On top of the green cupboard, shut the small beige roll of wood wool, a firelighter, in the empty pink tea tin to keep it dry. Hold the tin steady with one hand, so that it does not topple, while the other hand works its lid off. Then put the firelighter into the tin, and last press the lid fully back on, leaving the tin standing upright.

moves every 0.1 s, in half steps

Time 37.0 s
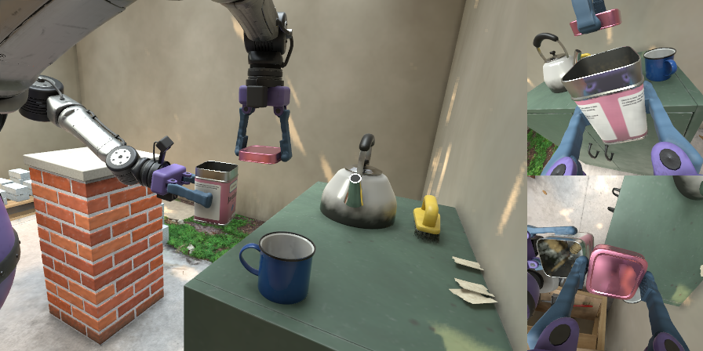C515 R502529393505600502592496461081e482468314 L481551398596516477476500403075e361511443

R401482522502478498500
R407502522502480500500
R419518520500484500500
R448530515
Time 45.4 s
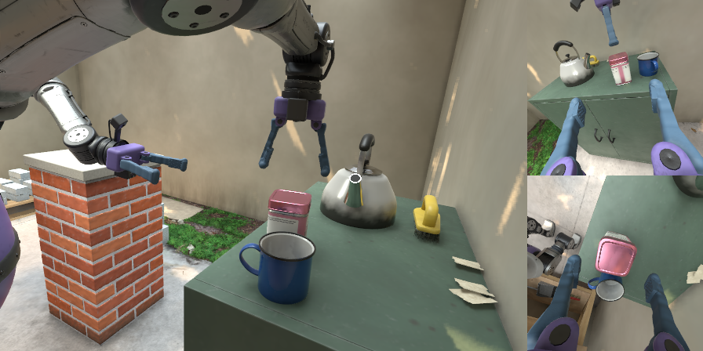C515 R517533385500600500597500475100e485475312 L455542404596515477476500403100e345497459

hold
hold
hold
hold
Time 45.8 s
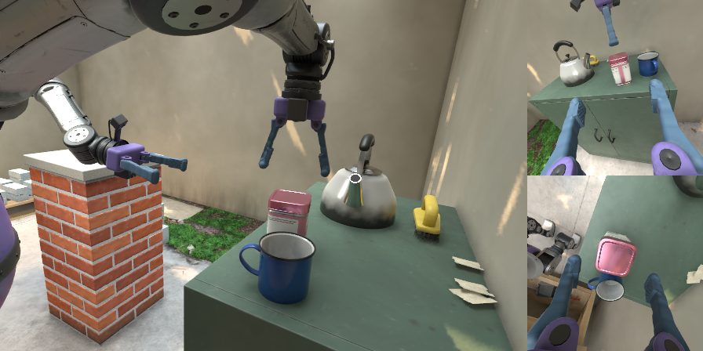C515 R517533385500600500597500475100e485475312 L455542404596515477476500403100e345497459

hold
hold
hold
hold
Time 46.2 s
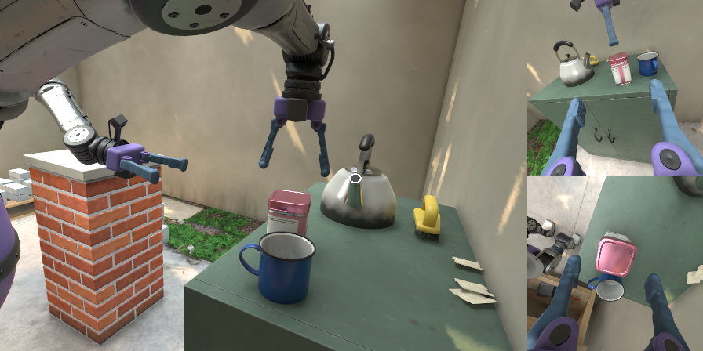C515 R517533385500600500597500475100e485475312 L455542404596515477476500403100e345497459

done
